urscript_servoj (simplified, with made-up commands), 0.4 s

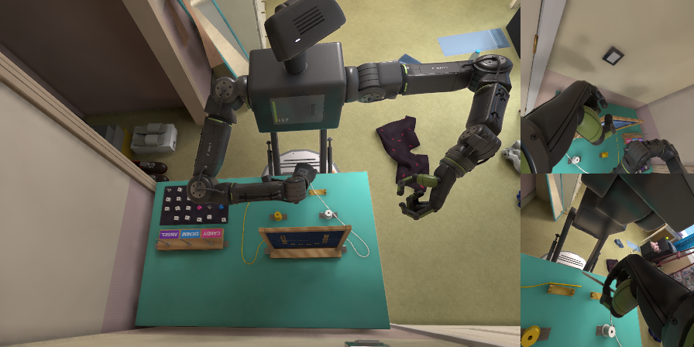R joints 68 20 -85 112 105 -83 -73, 237 4 148, -1 1 -100, -95 30 1, 0, tips 18 37 106, 19 51 108, 7 45 63, -11 43 56, -22 41 51. L joints -7 93 25 118 130 -41 60, 426 232 468, 2 -95 -30, -97 -9 22, 5, tips 18 -32 106, 18 -62 107, 6 -43 75, -10 -40 66, -21 -39 60. Torso joints 437. Base. Camera 670 6 1206, -40 -13 -91, -2 99 -14
right: servoj([1.1872, 0.3496, -1.4807, 1.9591, 1.8401, -1.4529, -1.2687])
right: rq_move(255)
right: set_thumb([0.018, 0.037, 0.106])
right: set_index([0.019, 0.051, 0.108])
right: set_middle([0.007, 0.045, 0.063])
right: set_ring([-0.011, 0.043, 0.056])
right: set_little([-0.022, 0.041, 0.051])
left: servoj([-0.1200, 1.6261, 0.4396, 2.0581, 2.2610, -0.7108, 1.0522])
left: rq_move(241)
left: set_thumb([0.018, -0.032, 0.106])
left: set_index([0.018, -0.062, 0.107])
left: set_middle([0.006, -0.043, 0.075])
left: set_ring([-0.010, -0.040, 0.066])
left: set_little([-0.021, -0.039, 0.060])
set_torso([0.437])
set_base([0.000, 0.000, 0.0000])

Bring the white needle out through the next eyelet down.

right: servoj([1.1878, 0.3474, -1.4812, 1.9602, 1.8392, -1.4523, -1.2655])
right: set_thumb([0.019, 0.047, 0.101])
right: set_index([0.022, 0.041, 0.100])
left: servoj([-0.1159, 1.6191, 0.4405, 2.0589, 2.2546, -0.7166, 1.0565])
left: rq_move(240)
left: set_index([0.018, -0.062, 0.108])
set_base([-0.003, -0.001, -0.2075])
